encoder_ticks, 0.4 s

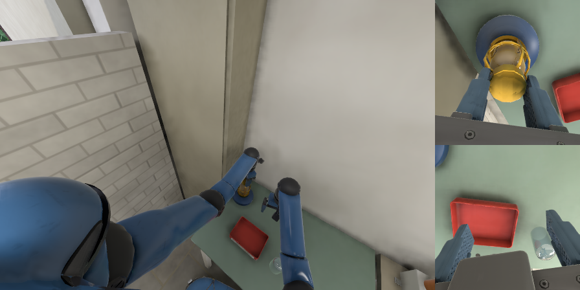R joints -14 15 100 0 -115 14, 499 -109 197, 0 0 -100, 0 -100 0, 94. L joints -15 41 53 0 -94 145, 644 60 170, 0 0 -100, -77 -64 0, 43. Torso joints 845. Base. Camera 108 30 927, 69 27 -68, 36 -93 0
1886,2218,3189,2048,737,2209,94,1873,2515,2647,2049,981,3700,43,845,0,0,2048

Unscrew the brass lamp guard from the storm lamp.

1886,2217,3190,2048,737,2209,94,1873,2513,2651,2049,980,3959,56,845,0,0,2048
